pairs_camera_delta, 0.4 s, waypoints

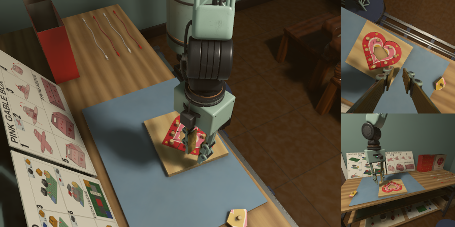R 74 105 882, -1 64 77, 71 55 -45, 33. Base. Camera 827, 0 -65 -76

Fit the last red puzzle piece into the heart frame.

position x=+90 y=+107 z=-90 rotation rx=-0.9 ry=+10.5 rz=+11.6 | base forward=+0 left=+0 turn_left=+0.0
